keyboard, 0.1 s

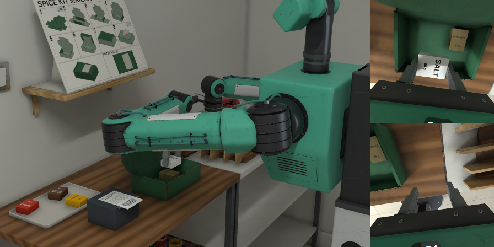R 107 710 1955, 1 100 0, 54 -1 84, 60. L -40 720 1799, -12 99 8, 57 0 82, 58. Base. Camera 1652, 0 31 95, 100 -1 0

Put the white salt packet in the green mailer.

L> d14 f5 w17 x12
